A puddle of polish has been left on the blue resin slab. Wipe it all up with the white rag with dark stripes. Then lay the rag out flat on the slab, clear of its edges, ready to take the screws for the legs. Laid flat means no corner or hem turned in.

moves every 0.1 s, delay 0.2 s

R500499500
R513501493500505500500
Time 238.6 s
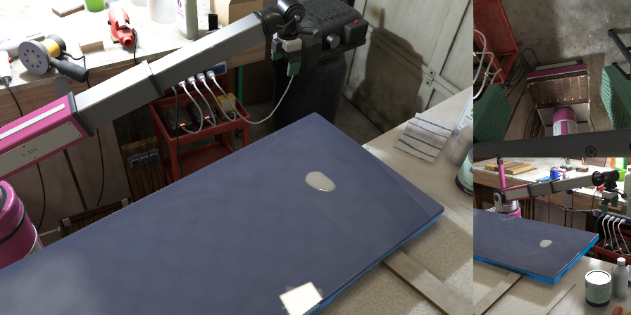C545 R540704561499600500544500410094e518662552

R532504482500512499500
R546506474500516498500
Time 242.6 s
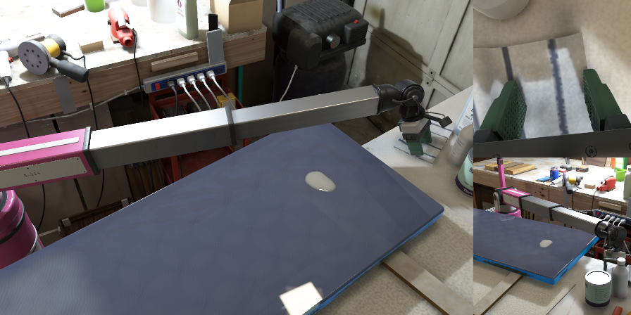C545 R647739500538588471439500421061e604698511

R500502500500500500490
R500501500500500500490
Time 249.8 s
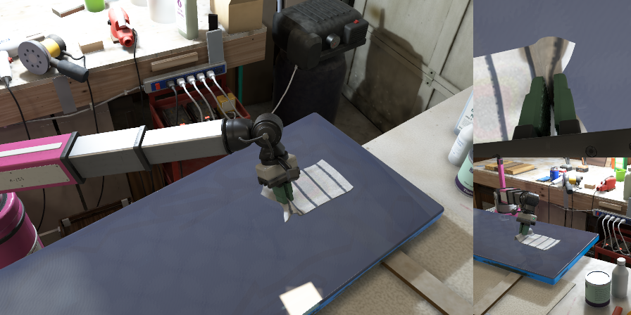C545 R532719429527588460416501446008e496682451

R484499483
R484499484
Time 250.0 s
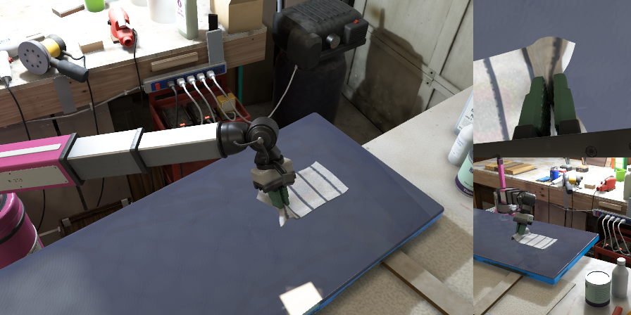C545 R530719426527588460416501446008e493682447

R483499485
R482499487
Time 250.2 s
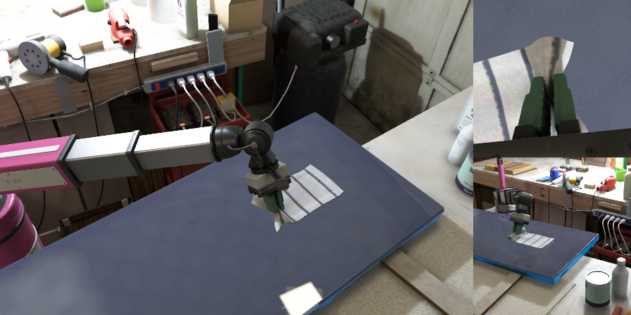C545 R527719422527588460416501446008e490682444

R481499489
R479499489
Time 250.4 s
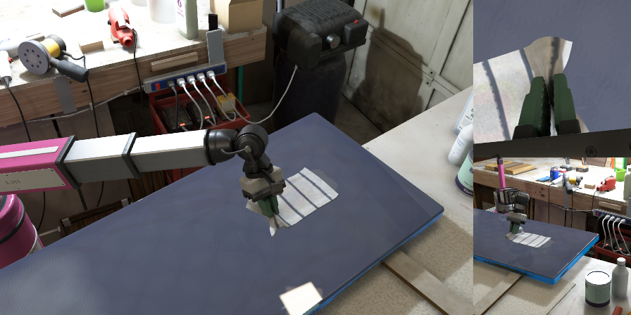C545 R523719418527588460416501446008e486683441

R476499489
R477499488
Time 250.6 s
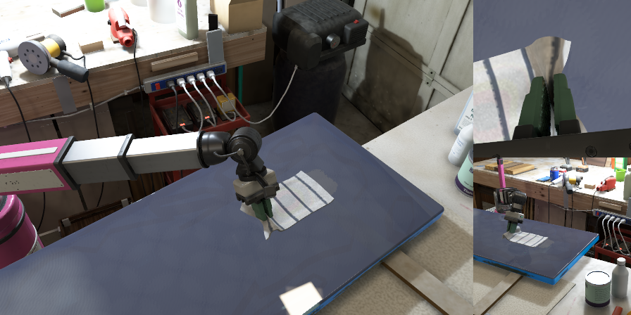C545 R518719415527587460416501446008e482683439

R479500488
R480500487
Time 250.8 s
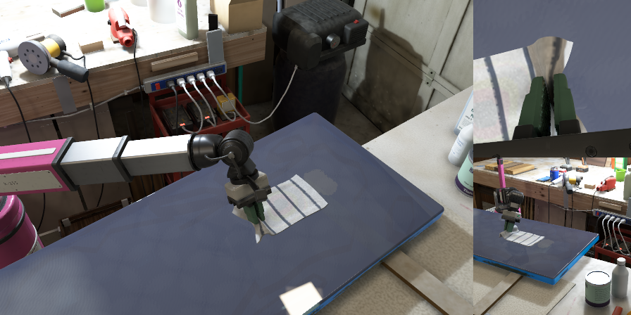C545 R515719413527587460416501446008e478683437

R479500486
R481504487
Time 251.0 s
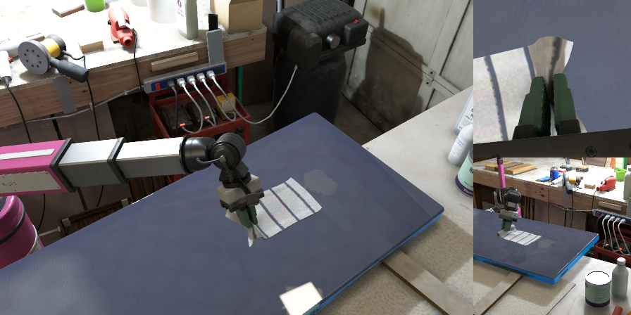C545 R509719410527588460416501446008e473683434

R484507489500501501521
R487505491
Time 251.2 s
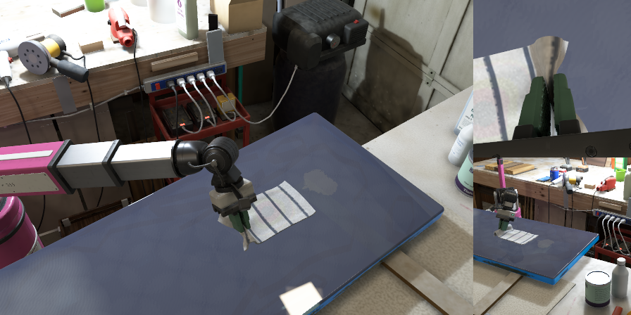C545 R505720407527588460416501446008e469683432

R490501493499500500540
R492499495499500500524
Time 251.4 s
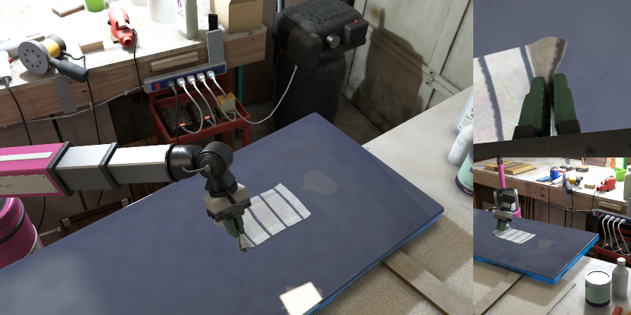C545 R502721405526588460416500446009e466685429

R493499495500500500500
R495499497
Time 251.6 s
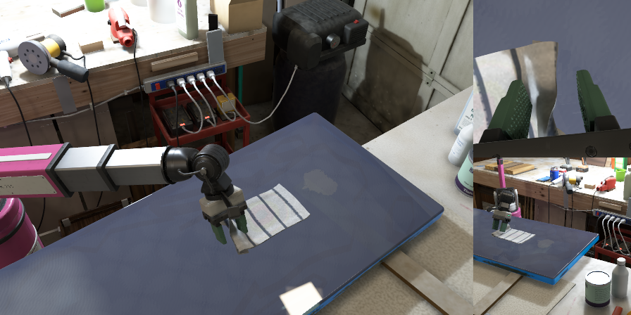C545 R499722403526587459416500446050e463685428

hold
hold
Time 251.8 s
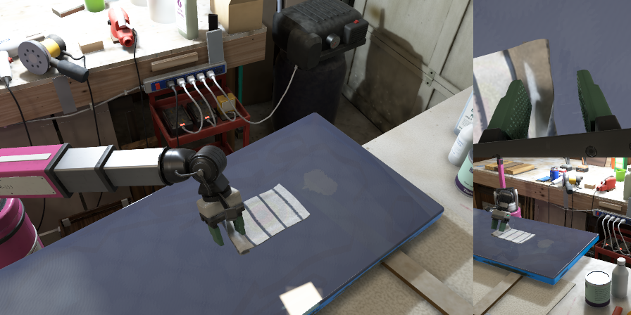C545 R498722402526588459416500446050e462685427

hold
hold
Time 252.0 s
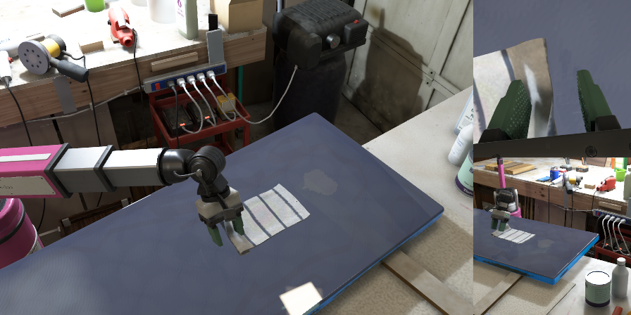C545 R498722402526588459416500446050e461685427

hold
R501500500
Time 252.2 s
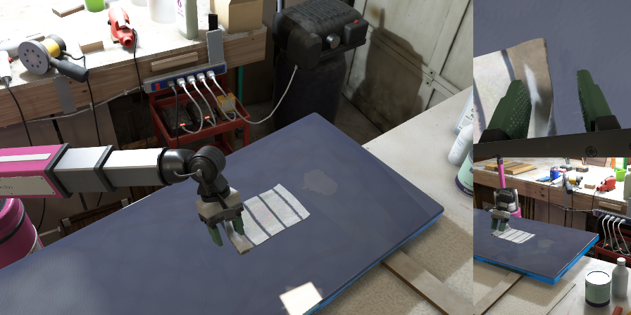C545 R498722402526588459416500446050e461685427

hold
hold
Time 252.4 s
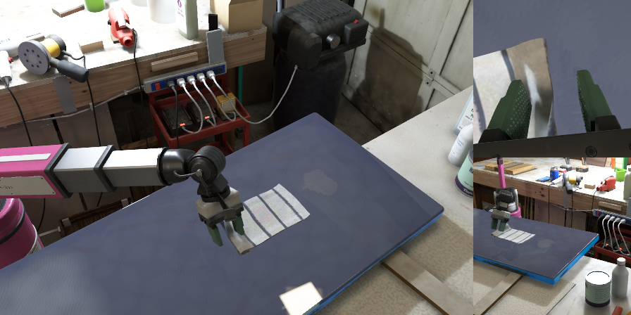C545 R498722402526588459416500446050e461685427

R500499500
hold
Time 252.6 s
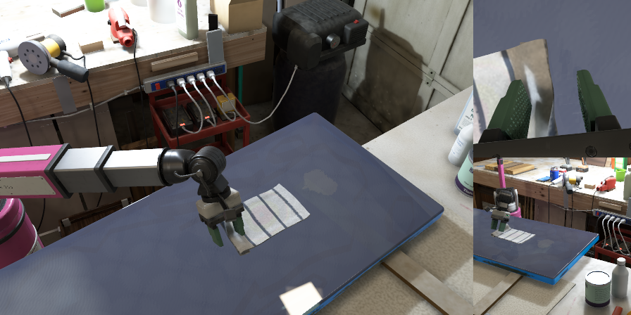C545 R498722402526588459416500446050e462686427

R500496501
R503483502
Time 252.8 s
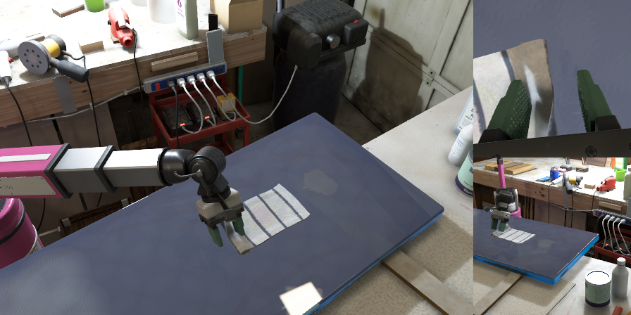C545 R498722401526588459416500446050e462686427

R507470505501500501500
R516474513505499503500
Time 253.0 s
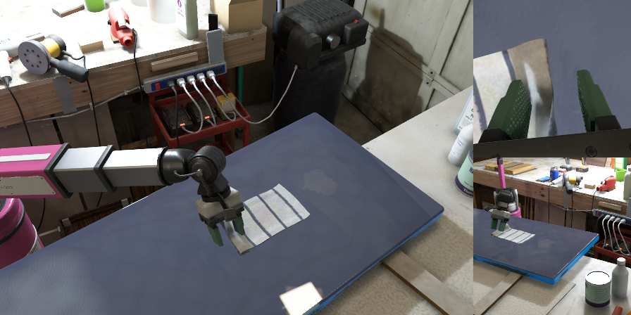C545 R498721402526588459416500446050e462685427

R525487521509499506500
R533499527512499509500
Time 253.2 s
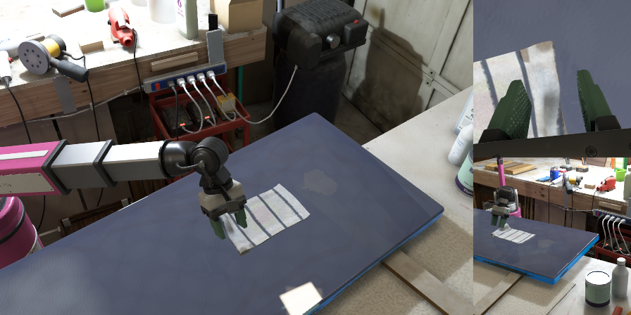C545 R500714403525588461416500446050e463680427

R538506531515498510500
R540508533516498510500
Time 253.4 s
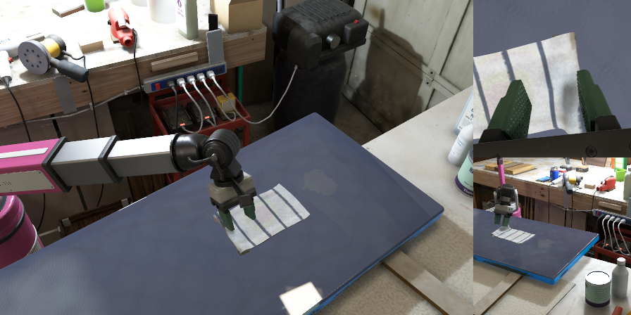C545 R506712408521592468416500445050e470675428

R540508534516498510500
R537510532515498510500
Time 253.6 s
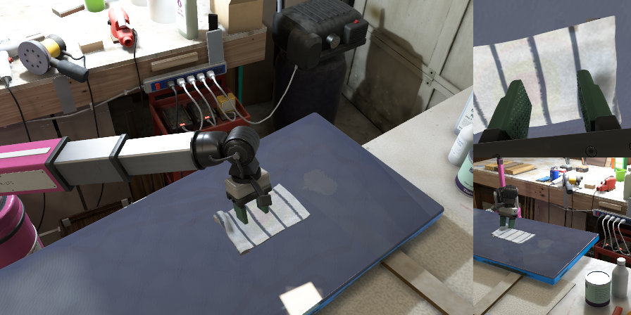C545 R514714415514597479417500444050e481674429

R533512528514499509500
R524516519509500505500
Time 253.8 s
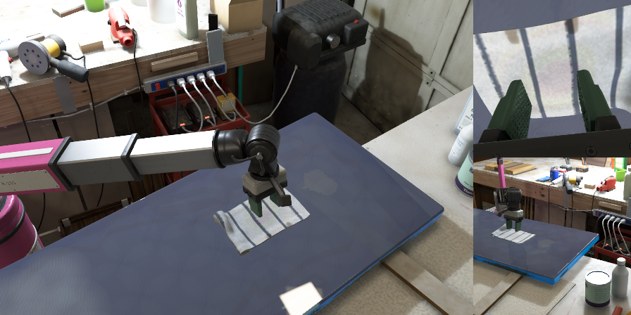C545 R523716422507599490418500443050e493674431

R515519511
R506517506
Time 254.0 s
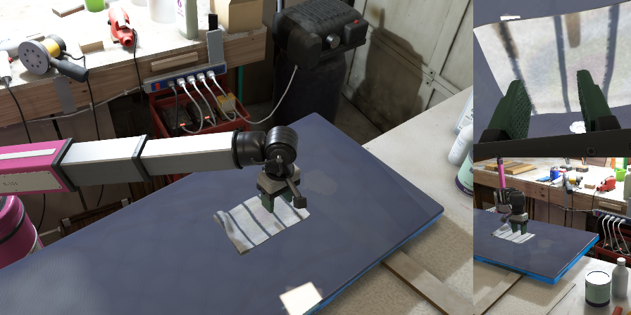C545 R529719428500600499418500443050e503676432

R503511504
R505506505500499500500
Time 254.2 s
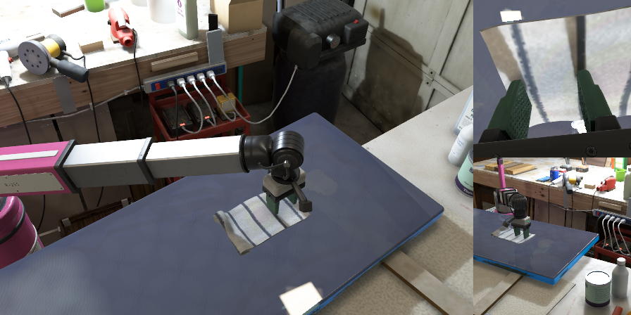C545 R531723429500600500418500443050e507679433

R510503509
R517503514
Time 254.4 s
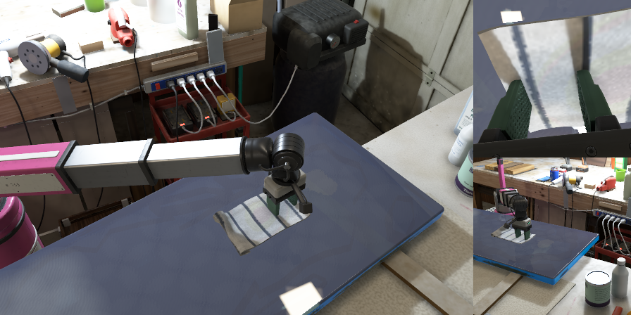C545 R532725430500600500418500443050e507682433

R523503519
R526503522500499500500
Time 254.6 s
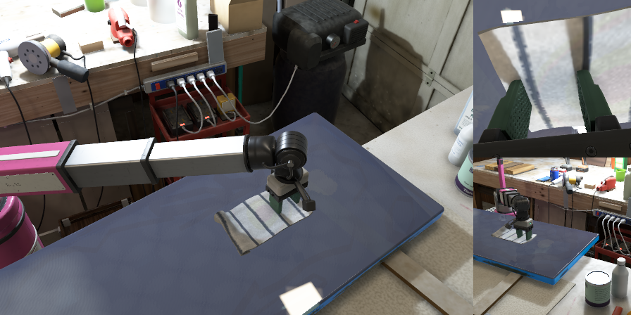C545 R533725431500600500419500442050e509682435

R526503523
R526503522500499500500
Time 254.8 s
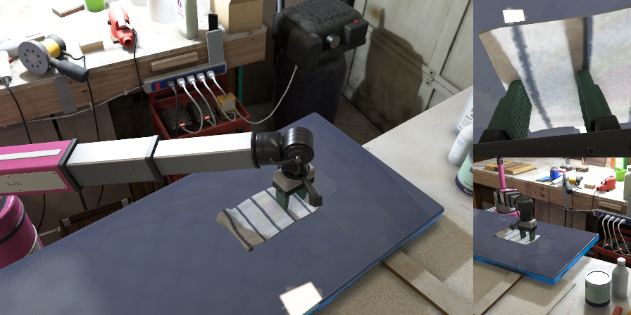C545 R539725436500600500419500442050e514681438

R527503522
R527503522
